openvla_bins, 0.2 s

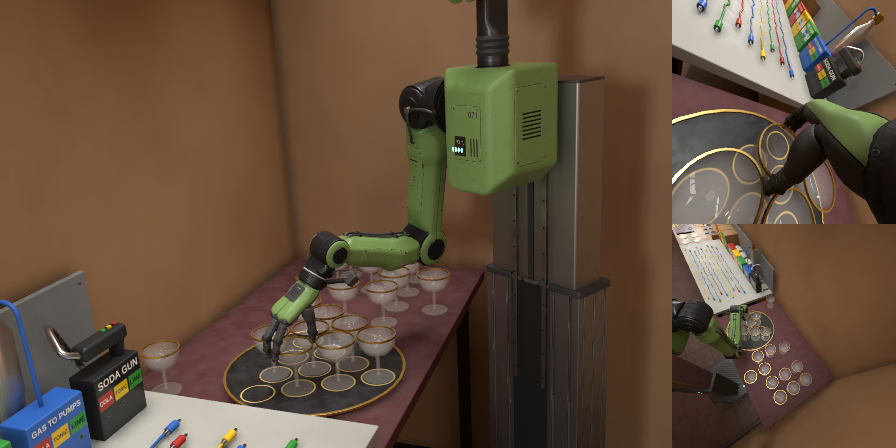R -92 262 1530, -3 91 41, -78 23 -58, 88, tips 15 -4 124, 24 99 125, 7 99 125, -11 42 56. Base. Camera 774, -8 -96 -28

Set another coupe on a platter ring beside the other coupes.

127 120 126 128 128 128 237 128 127 128 128 128 128 128 128 128 129 127 132 128 128 128
